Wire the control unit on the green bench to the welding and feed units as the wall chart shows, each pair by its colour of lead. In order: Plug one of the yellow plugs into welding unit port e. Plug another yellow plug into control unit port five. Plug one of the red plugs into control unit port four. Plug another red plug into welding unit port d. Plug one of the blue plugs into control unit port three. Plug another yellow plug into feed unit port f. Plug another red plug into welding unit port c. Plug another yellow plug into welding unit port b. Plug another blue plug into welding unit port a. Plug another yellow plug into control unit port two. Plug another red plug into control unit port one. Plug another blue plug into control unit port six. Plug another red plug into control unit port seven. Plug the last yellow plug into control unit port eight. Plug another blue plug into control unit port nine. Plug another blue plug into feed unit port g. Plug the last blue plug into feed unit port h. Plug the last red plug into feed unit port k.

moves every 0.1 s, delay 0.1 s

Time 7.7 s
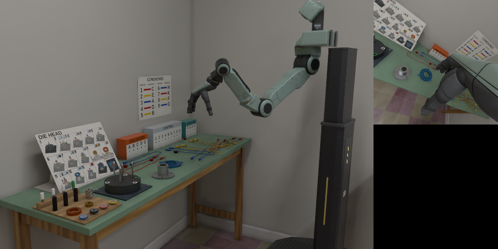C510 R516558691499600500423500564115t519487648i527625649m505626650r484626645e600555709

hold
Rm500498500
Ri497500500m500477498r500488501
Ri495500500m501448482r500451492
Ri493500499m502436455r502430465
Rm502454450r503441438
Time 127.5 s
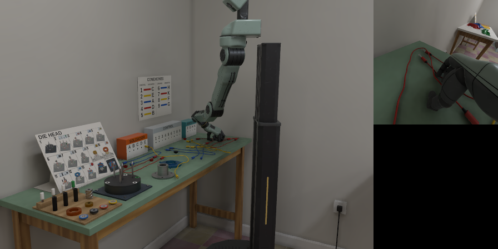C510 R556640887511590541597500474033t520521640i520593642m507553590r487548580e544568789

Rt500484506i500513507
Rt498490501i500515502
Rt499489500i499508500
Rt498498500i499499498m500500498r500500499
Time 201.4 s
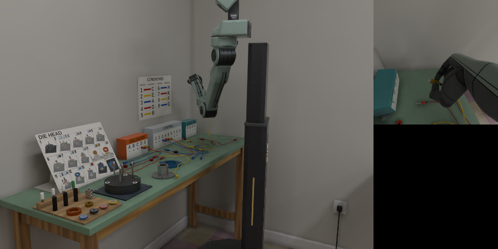C510 R533572901484594529588500548000t522541628i525567631m508553577r487552568e536567797

R531472534501491500500
R530487538500491500500
R527503539500491500500
R513525529501491500500
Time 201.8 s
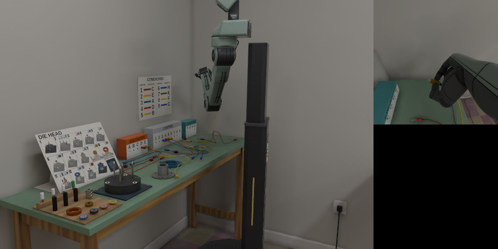C510 R546565917480595525580501560000t522541628i525567631m508553576r487552568e543559809

R498543514501492500500
R486552500501492499500
R479553492501492500500
R478552489501492500500
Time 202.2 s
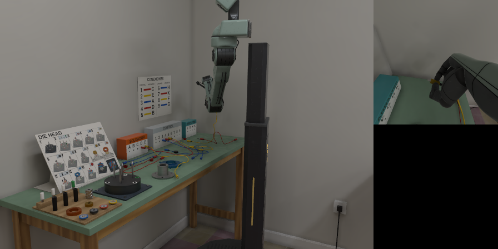C510 R541585919477595523571501570000t522541628i525567631m508553576r487552568e544565802

R478551488501492500500
R478550489501493500500
R478551489500493500500
R478548490500494500500
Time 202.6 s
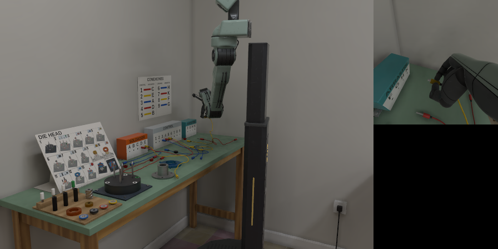C510 R532608914475595520563500578000t522541628i525567631m508553576r487552568e543571793

R478546492500495501500
R480540495500496501500
R482534498500497500500
R485526502
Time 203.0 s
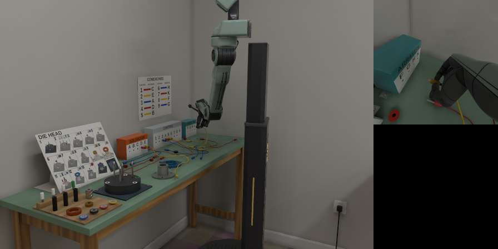C510 R523626912473595518557501582000t522541628i525567631m508553576r487552568e541573790

R488519504
R493510503
hold
R500499500
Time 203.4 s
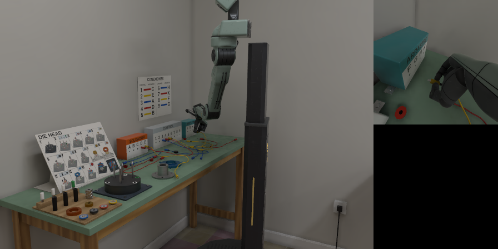C510 R519631913473595518557500582000t522541628i525567631m508553576r487552568e539572792

hold
hold
R490503505501499500500
R481506511501499501500
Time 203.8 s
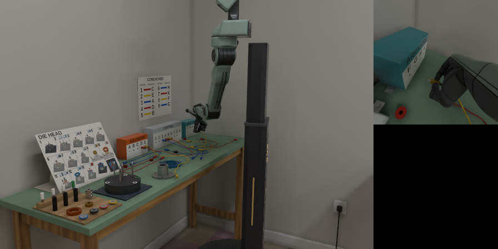C510 R518632914473594519557500582000t522541628i525567631m508553576r487552568e539571793

R478504513501499501500
R480500512
R484499508500499500500
R490499505
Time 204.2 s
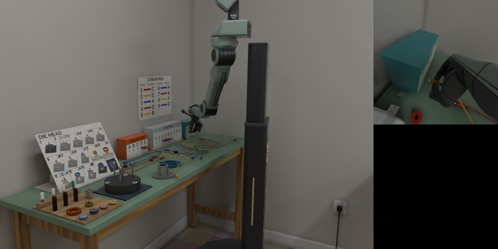C510 R509633919472594519556500583000t522541628i525567631m508553576r487552568e534566799

R494499504
R496500502
R497500501
hold
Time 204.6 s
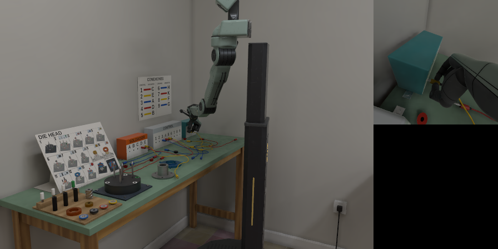C510 R507633921472594519556500583000t522542628i525567631m508553576r487552568e533564801

hold
hold
Rt502511495i502490495r500499500
Rt503519490i504483489m500500501r500499501
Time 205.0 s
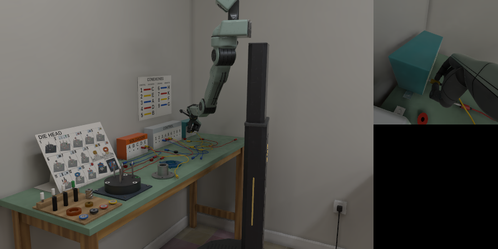C510 R507633921472594519556500583000t523542628i525567631m508553576r487552568e533564801

R498500501t504525485i505478484
R497500502i505477484m500501500
R497499502t504526485i506476484m500501499r499500499
hold
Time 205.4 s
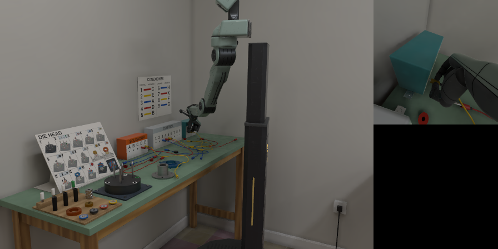C510 R507633920472594519555500583000t523542628i525567631m508554577r486551568e533564801

hold
hold
R495499503
R493499504
R491498504
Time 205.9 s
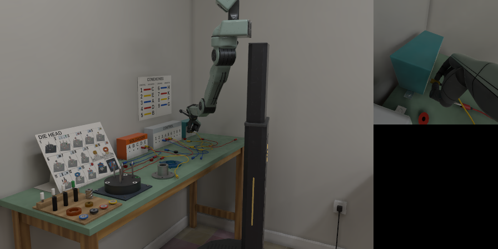C510 R506633921472594519556500583000t522543629i524568631m508554576r486551568e532563802

R490498505
R488498506
R487498506
hold
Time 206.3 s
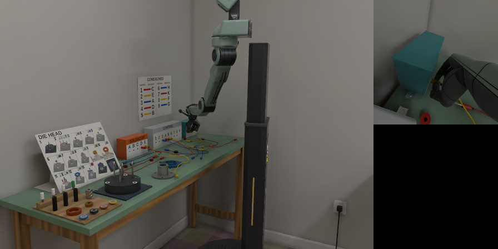C510 R505633922472594519556500583000t521543628i524568631m508554576r486551568e531562804

R490499504
hold
hold
R495500503
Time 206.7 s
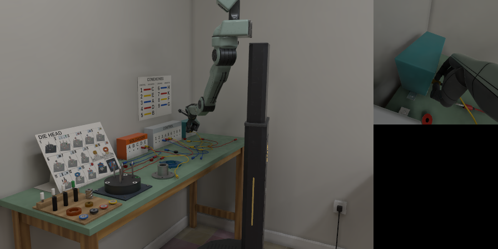C510 R504633922472594519556500583000t521543628i524568631m508554576r486551568e531562804

R500500501
R502500500
R503500499500500500500
hold
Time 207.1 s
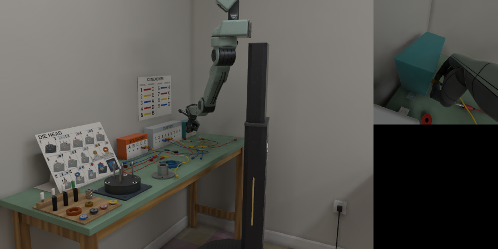C510 R505633922472594519555500583000t522543629i524568631m508554576r486551568e532563802

R502500499
Rt504525484i506475483r500501500
hold
hold
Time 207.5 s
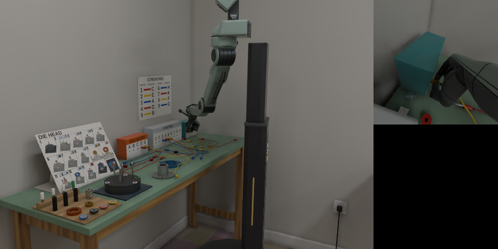C510 R505633921472594519555500583000t522543629i524567631m508554576r486552567e532563802

R501500500
R500500501t502520488i504481487
R499500501t501507497i502493497
Rt500499500i500499500
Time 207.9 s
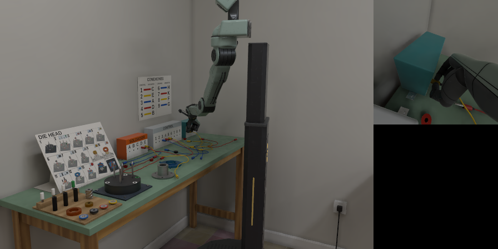C510 R505633922472594519555500583000t522543629i525567631m508554576r486552568e532562803

Ri499501500
Rt500499500
Ri500501500
Rt501498500i500503500
Rt501494500i499508499m500499504r500498503
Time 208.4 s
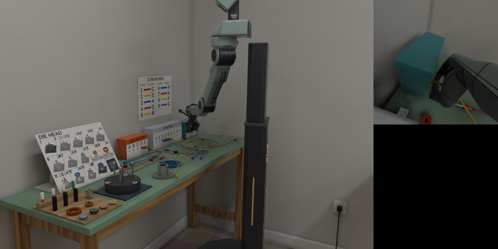C510 R505633922472594519556500583002t522540629i524569632m508554576r486552568e532562803

Rt501492500i499509498m500499507r501497507
R500500500t500496499i499505499m500500507r501497508
R501498499t500501500i500501500m500500507r500499507
R507488496m499499506r500500505
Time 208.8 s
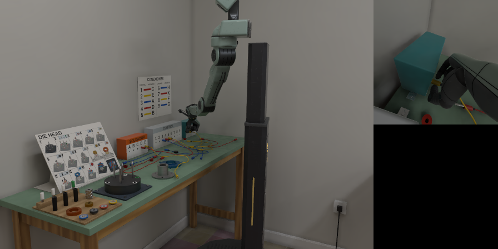C510 R505633922472594519555500583013t523534629i523578630m508553583r487549575e532563803

R514479492i500499500m499499505
R518477489r500500502
R517479489
R510488494
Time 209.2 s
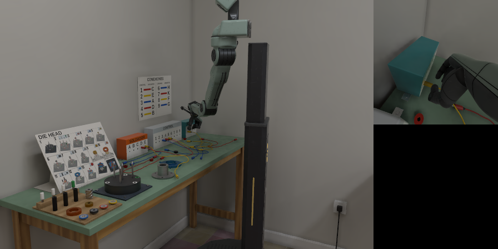C510 R511624918472594519556500583009t523536629i523577630m508552589r486549579e536568796

R503497498
hold
hold
R508499490500502500500t500499500
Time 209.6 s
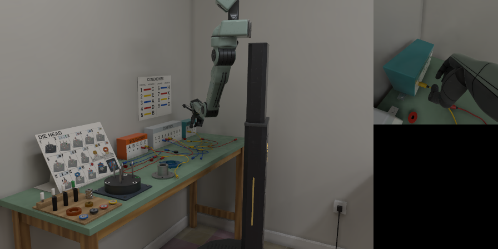C510 R513622917472594519556500583009t523536629i523577630m507552589r486549579e537569795

R517497479500504500500
R521497474499510501500
R520497474499515502500
R518498476499517502500
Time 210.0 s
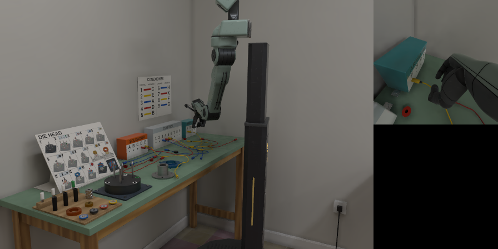C510 R520621909473594522564501576010t523535629i523577630m507552589r486549579e540575786

R516498478498518502500
R515498480498518502500
R514498481499518502500
R514498481499518502500
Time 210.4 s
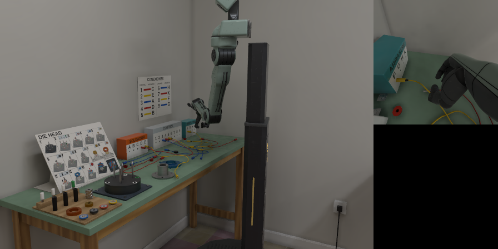C510 R527620899476593527582505557010t523535629i523577630m507552589r486549579e540578780

R514498482499518502500
R513498483499518502500
R513499483499518502500
R513499482499518502500
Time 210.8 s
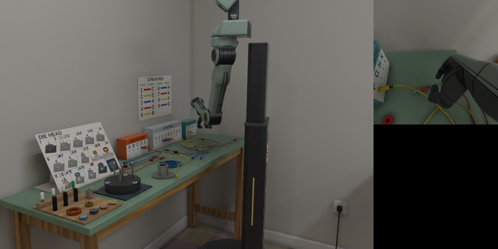C510 R533619892480592533594509532010t523535629i523577630m507552589r486549579e540579777

R513498482500518502500
R513498482500518502500
R514498481500518502500
R514497481500518502500
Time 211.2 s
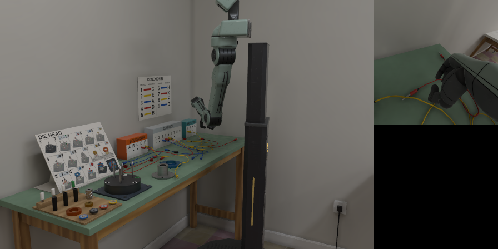C510 R539618884487592538599512506010t523535629i523577630m507552589r486549579e540580775

R516498479500518502500
R518498477501518502500
R519497476501517501500
R518497476500512501500
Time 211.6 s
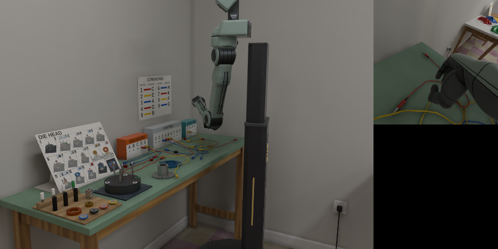C510 R547617874494591542596516479010t523535629i523577630m507552589r486549579e542581772

R516498479
R510499488499502500500
R504500496
R500500500
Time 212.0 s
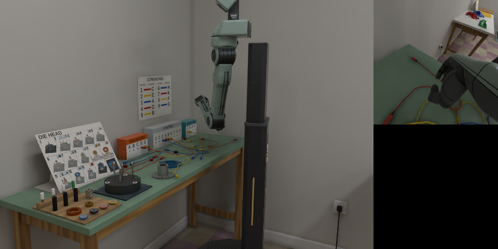C510 R553616867497591542594517471010t523535629i523577630m507552589r486549579e544583768

hold
hold
hold
hold
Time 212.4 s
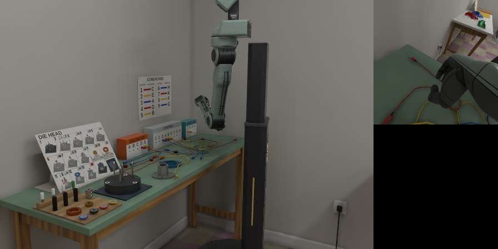C510 R553616867497591542594516471010t523535629i523577630m507552589r486549579e544583768

B500500503
B499500507
B499500513
B499500519
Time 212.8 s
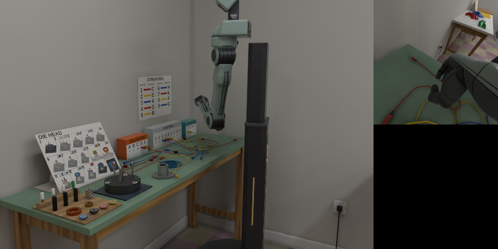C510 R551616867497591541595516472010t523535629i523577630m507552589r486549579e544583767

B498500524
B497500529
R499500500 B497500534
B497500538
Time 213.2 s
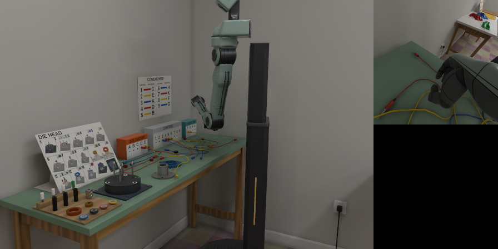C510 R542616865493591541597516480010t523535629i523577630m507552589r486549579e542583765

B497500542
B496500546
B496500551
B495500554
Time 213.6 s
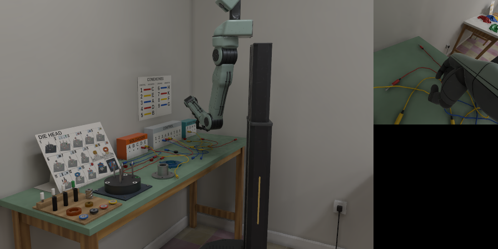C510 R525616859488591540598516493010t523535629i523577630m507552589r486549579e539583760

B495500557
B495500560
B495500563
B494500564
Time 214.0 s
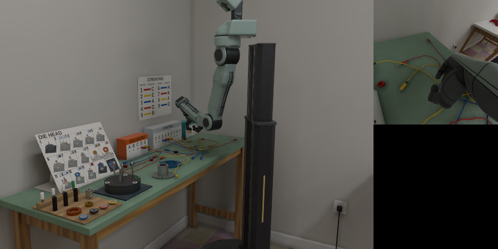C510 R506616849481591537598516510010t523535629i523577630m507552589r486549579e537583753

B494500566
R500499499 B494500569
B494500570
B494500570
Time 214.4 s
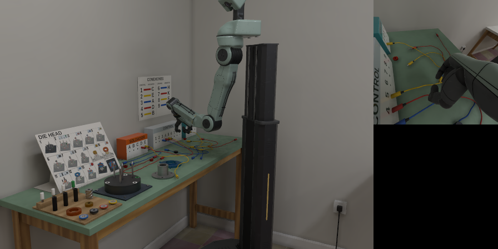C510 R486616832474591532594516530010t523535629i523577630m507552589r486549579e536583745

B494500570
B494500570
B494500569
B495500568
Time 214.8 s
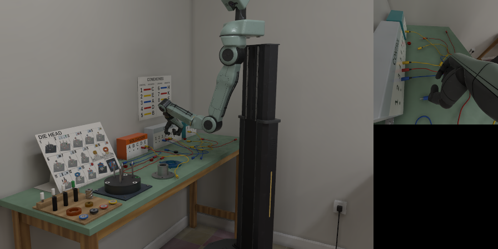C510 R469616812468591526585516550010t523535629i523577630m507552589r486549579e537583737

B495500567
B494500565
B494500562
B495500559
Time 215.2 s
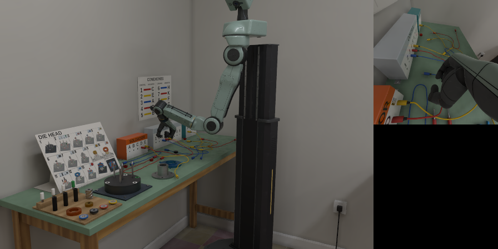C510 R458616789463591519574516566010t523535629i523577630m507552589r486549579e539583730

R500500501 B495500557
B495500553
B496500549
B496500545
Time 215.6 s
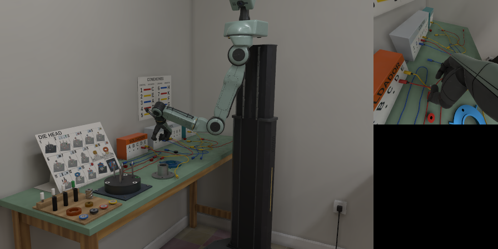C510 R452616769460591513561516577010t523535629i523577630m507552589r486549579e541583725

B496500540
B497500536
R501500501 B497500531
B497500526
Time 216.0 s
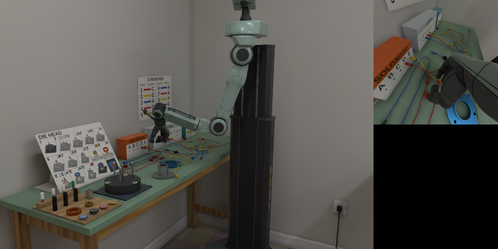C510 R450616754459591508552516584010t523535629i523577630m507552589r486549579e544583721

B498500522
B499500517
R500500500 B499500511
B499500505
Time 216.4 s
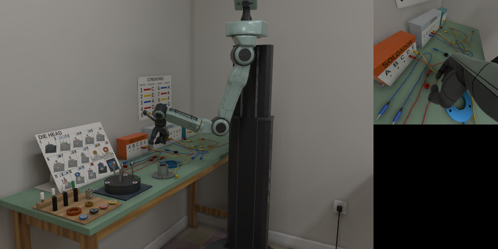C510 R450616747459591505546516587010t523535629i523577630m507552589r486549579e546583720

B502500501
R500500501 B509500499
B518500499
B528500498
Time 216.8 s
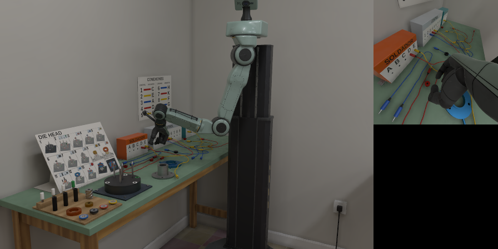C510 R449616744458591504545517588010t523535629i523577630m507552589r486549579e544583716

B536500497
B544500496
B549500497
B554499498
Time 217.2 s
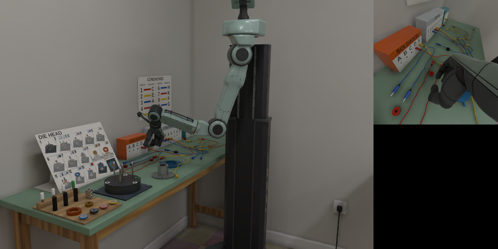C510 R441616728459591505545516588010t523535629i523577630m507552589r486549579e536583699

B557499499
B559500500
B560500501
B558500500
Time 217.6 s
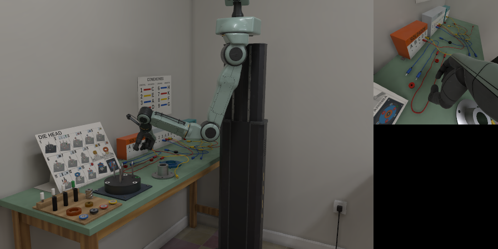C510 R429616706459591505546516588010t523535629i523577630m507552589r486549579e524583676

B554500500
B549500500
B544500500
B536500500
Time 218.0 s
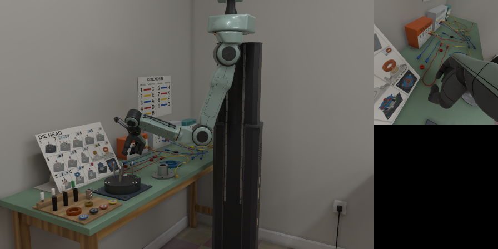C510 R419616685459591505546516587010t523535629i523577630m507552589r486549579e514583656

B528500500
B519500500
B510500500
B503500499
